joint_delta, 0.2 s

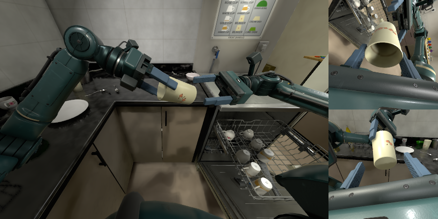R joints 62 87 -58 115 -4 56 83, 382 -208 1072, 11 99 -2, 97 -10 24, 90. L joints 76 15 -46 98 104 -78 30, 390 -93 1081, -19 -83 -53, -70 -27 66, 73. Torso joints 283. Base. Head -14 37. Camera 113 -21 1225, 78 -19 -60, -24 -97 0

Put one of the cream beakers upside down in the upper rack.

R510459503526460441543500 L500500500500500500500494 B500500500 E501500
